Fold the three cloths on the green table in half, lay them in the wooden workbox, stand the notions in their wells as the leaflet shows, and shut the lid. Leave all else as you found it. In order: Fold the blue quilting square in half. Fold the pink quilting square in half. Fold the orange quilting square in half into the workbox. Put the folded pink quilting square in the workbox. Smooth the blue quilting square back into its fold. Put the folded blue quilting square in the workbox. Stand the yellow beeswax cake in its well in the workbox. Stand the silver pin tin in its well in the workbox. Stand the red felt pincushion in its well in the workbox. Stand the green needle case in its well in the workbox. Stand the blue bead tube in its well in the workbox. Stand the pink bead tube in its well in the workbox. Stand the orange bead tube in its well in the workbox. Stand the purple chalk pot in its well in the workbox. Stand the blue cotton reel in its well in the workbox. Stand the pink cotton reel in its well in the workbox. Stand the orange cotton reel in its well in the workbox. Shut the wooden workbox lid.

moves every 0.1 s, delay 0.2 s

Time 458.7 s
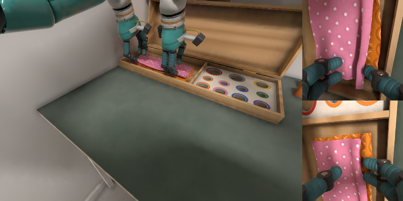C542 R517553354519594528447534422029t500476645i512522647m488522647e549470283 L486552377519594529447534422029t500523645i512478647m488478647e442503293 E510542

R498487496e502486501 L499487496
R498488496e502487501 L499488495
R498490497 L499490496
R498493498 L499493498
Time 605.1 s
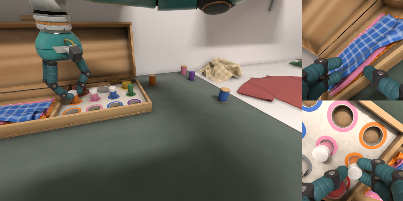C529 R447540334489599508439500421012t500486646i512515646m488515647e527485322 L406532295474546585577563490029t500524645i512477647m488477647e446549190 E476530

hold
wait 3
R500501499
hold
hold
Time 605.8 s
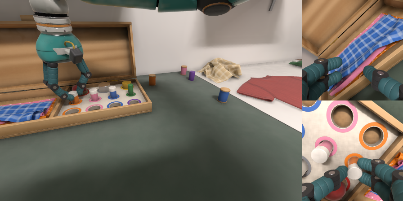C529 R447541334489599508439500421012t500486646i512515646m488515647e527486322 L406532295474546585577563490029t500524645i512477647m488477647e446549190 E476530

hold
Rt500503499i500498499m500497499
Rt500501500i500500501m500500501
Rt500498500i500502500m500502500
Rt500497500i500503500m500503500
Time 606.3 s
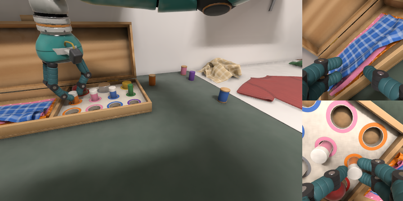C529 R447541334489599509439500421012t500486646i512515646m488515647e527486322 L406532295474546585577563490029t500524645i512477647m488477647e446549190 E476530

Rt500496499i500504499m500504499
Rt500493500i500507500m500506500
Rt500494500i500504500m500505500
Ri500503500m500503500
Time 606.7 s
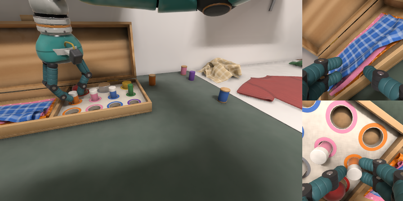C529 R447541334489599508439500421018t500482646i512517646m488518647e527486322 L406532295474546585577563490029t500524645i512477647m488477647e446549190 E476530

hold
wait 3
R500497500t500499500i500501501m500501500
R500494500i500501501
R500490500i500501500
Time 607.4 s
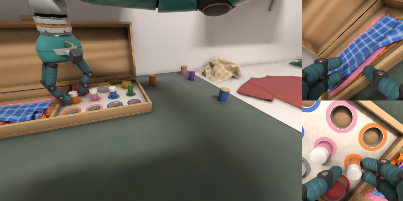C529 R447541334489599508439500421029t500477646i512522646m488522647e527486322 L406532295474546585577563490029t500524645i512477647m488477647e446549190 E476530

R501489500e501491503
R504489498
R509491495500501500500
R515494492500502500500
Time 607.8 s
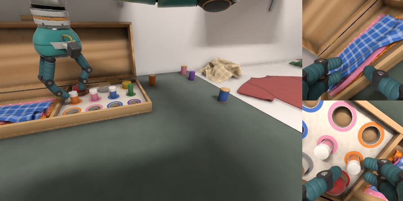C529 R447537334489599509439500421030t500476646i512523647m488523647e527483323 L406532295474546585577563490029t500524645i512477647m488477647e446549190 E476530

R521497490500503500500
R526498489500503500500
R529498491500503500500
R531499498499504500500
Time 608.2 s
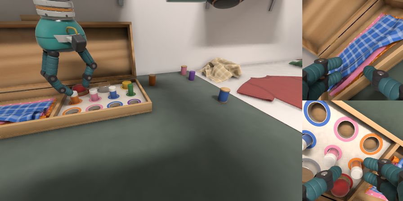C529 R453534330489599509437500423031t500476646i512523647m488523647e534483325 L406532295474546585577563490029t500524645i512477647m488477647e446549190 E476530

R533500504499505499500
R536500508499505499500
R538499509500505500500
R540499509500505500500
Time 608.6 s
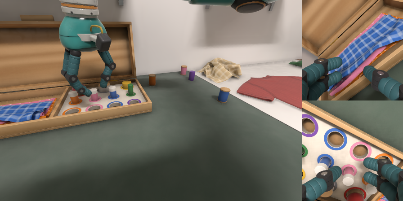C529 R466534329490599510432500427031t500476646i512523647m488523647e546484327 L406532295474546585577563490029t500524645i512477647m488477647e446549190 E476530

R542499510500505500500
R543499511499506499500
R543499513499506499500
R541500518500507500500
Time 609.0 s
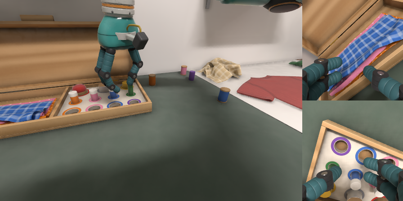C529 R483533333490599511427500432031t500476646i512523647m488523647e563484328 L405532295474546585577563490029t500524645i512477647m488477647e446549190 E476530

R539501524500507500500
R537502529500507500500
R536503532500508500500
R535503532500508500500e523489493
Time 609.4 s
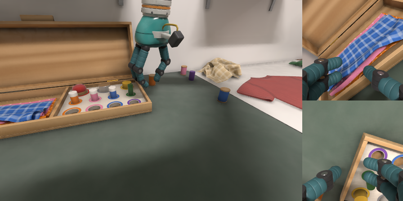C529 R501533341491599511420500439031t500476646i512523647m488523647e580481325 L406532295474546585577563490029t500524645i512477647m488477647e446549190 E476530

R534503531500508499500
R532502531500507500500
R530502531500507500500
R528502531500506500500
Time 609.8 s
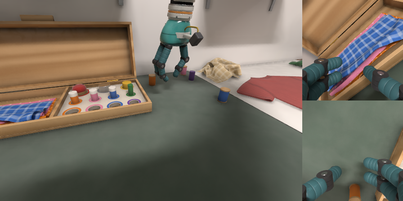C529 R516534354493599512414500449031t500476646i512523647m488523647e590477322 L405532295474546585577563490029t500524645i512477647m488477647e446549190 E476530

R525502531500506500500
R523502531500506500500
R521502530501505499500
R520501528501505499500
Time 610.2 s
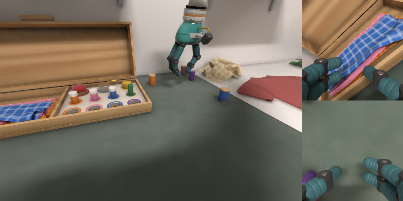C529 R528535368494599512410499457031t500476646i512523647m488523647e594476320 L406532295474546585577563490029t500524645i512477647m488477647e446549190 E476530

R519501526500505500500
R518501525500505500500
R516502523501504500500
R514502520501503500500
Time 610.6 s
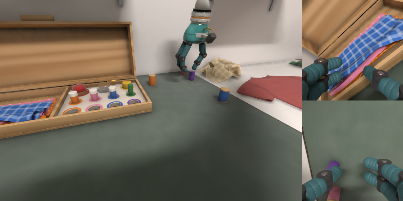C529 R537536380495599512406500465031t500476646i512523647m488523647e593476321 L406532295474546585577563490029t500524645i512477647m488477647e446549190 E476530

R512501517501503500500
R507500510
hold
R500500500
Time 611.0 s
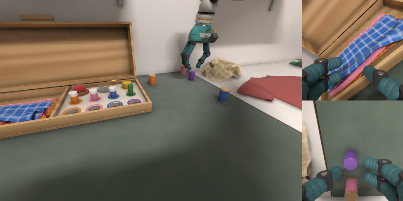C529 R543537389495599513405500470031t500476646i512523647m488523647e591477322 L406532295474546585577563490029t500524645i512477647m488477647e446549190 E476530

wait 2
R500502499
R500503499
R500504499
R500506499
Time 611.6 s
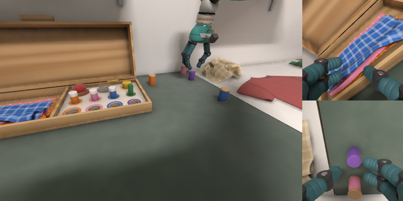C529 R544537390496599514405500470031t500476646i512523647m488523647e591477322 L406532295474546585577563490029t500524645i512477647m488477647e446549190 E476530

R500507499
R500507499
R500507500
R500507500
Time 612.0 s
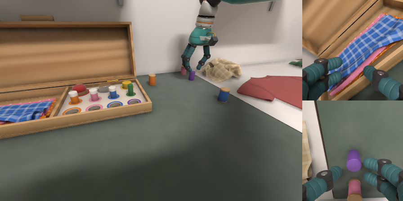C529 R544539389496599514405500470031t500476646i512523647m488523647e591478321 L406532295474546585577563490029t500524645i512477647m488477647e446549190 E476530

R500507500
R500506500
R500505500
R500504500
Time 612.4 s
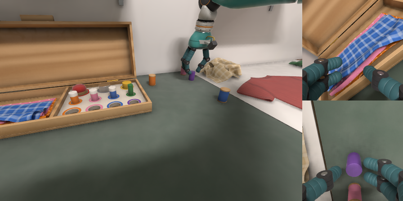C529 R544542389496599514405500470031t500476646i512523647m488523647e591479321 L406532295474546585577563490029t500524645i512477647m488477647e446549190 E476530

hold
hold
hold
hold
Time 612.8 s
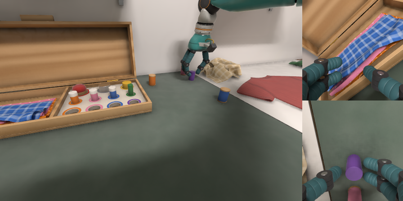C529 R544544389496599514405500470031t500476646i512523647m488523647e590480321 L406532295474546585577563490029t500524645i512477647m488477647e446549190 E476530

Rt500505500i500496500m500495500
Rt500506500i500495500m500494500
Rt500506500i500495500m500494500
Rt500506500i500495500m500494500
Rt500506500i500495500m500494500
Rt500501499i500495500m500499499
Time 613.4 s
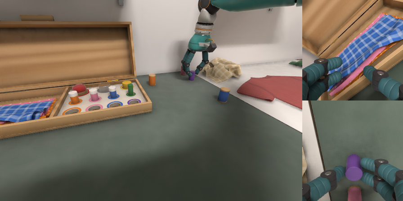C529 R544544389496599514405500470020t500482646i512519647m488518647e590480321 L406532295474546585577563490029t500524645i512477647m488477647e446549190 E476530

Rt500503499i500499500m500497499
Rt500506498i500497499m500494498
hold
Rm500495498
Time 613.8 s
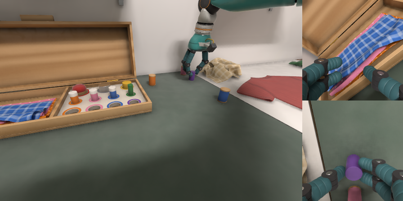C529 R544544389496599514405500470017t500482646i512516647m488517647e590480321 L406532295474546585577563490029t500524645i512477647m488477647e446549190 E476530

hold
hold
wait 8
R500493499
R499487498
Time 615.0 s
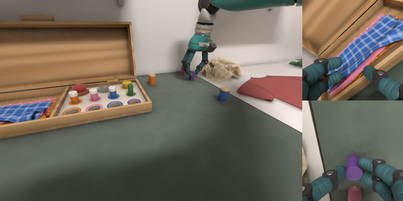C529 R544544389496599514405500470016t500483646i512516647m488516647e590480321 L406532295474546585577563490029t500524645i512477647m488477647e446549190 E476530

R495486494500502500500
R491490488499503500500
R487492483500504500500i500497498m500496499e504493499
R484495479500505500500t500506498
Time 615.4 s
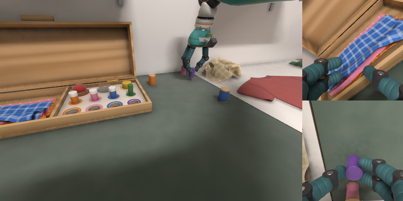C529 R542539387496599514404500472016t500483646i512516647m488516647e591478321 L405532295474546585577563490029t500524645i512477647m488477647e446549190 E476530

R481496475500506500500i500496498
R479496473499506500500m500495499
R478495472500507500500
R477495471500507500500
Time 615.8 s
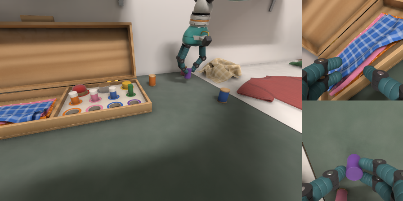C529 R535537378497599514402500479016t500483646i512516646m488516647e593477321 L406532295474546585577563490029t500524645i512477647m488477647e447549190 E476530

R476496470500507500500
R475497470500508500500
R474498470500508500500
R473497469499508500500
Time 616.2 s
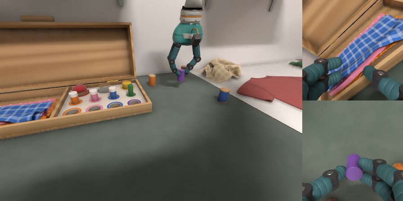C529 R525535365499599514401500490016t500483646i512516646m488516647e592478321 L406532295474546585577563490029t500524645i512477647m488477647e447549190 E476530

R473497469499508500500
R474498470500508500500e483504506
R475498471500508500500
R475498472500508500500
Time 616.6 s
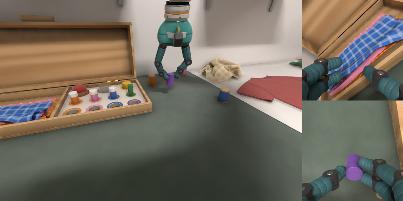C529 R514534352501599514400500502016t500483646i512516646m488516647e586480323 L406532295474546585577563490029t500524645i512477647m488477647e447549190 E476530

R473500476500507500500
R471501480500507500500
R472501483500506500500
R474501485500505501500
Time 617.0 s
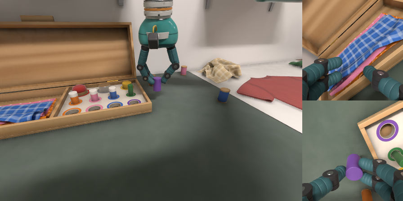C529 R503534341502599514401500513016t500483646i512516646m488516647e577483325 L406532295474546585577563490029t500524645i512477647m488477647e446549190 E476530

R477503488500504500500
R480505490500504500500
R484509492
R489511494
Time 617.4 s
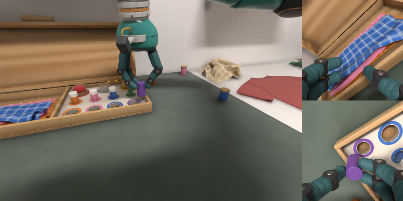C529 R492535335503599514402500520016t500483646i512516646m488516647e565486327 L406532295474546585577563490029t500524645i512477647m488477647e446549190 E476530

R495508497
hold
hold
hold
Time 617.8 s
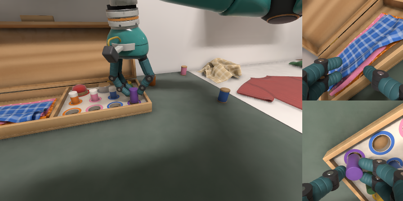C529 R488538333503599514402500522016t500483646i512516646m488516647e560489327 L406532295474546585577563490029t500524645i512477647m488477647e447549190 E476530

R499501501
hold
R499502501
R499503500
R500504500i500497499m500495498
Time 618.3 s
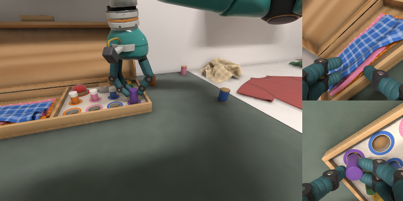C529 R488539333503599514402500522016t500483646i512516646m488516647e560489326 L406532295474546585577563490029t500524645i512477647m488477647e447549190 E476530

R500503500
R500503501
R500504500
R500504500
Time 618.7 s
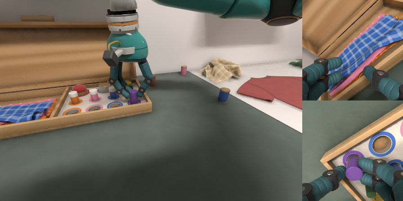C529 R488540333503599514402500522016t500483646i512516646m488516647e560490326 L406532295474546585577563490029t500524645i512477647m488477647e446549190 E476530

R500504500
R500503500
R500503500
R500503500
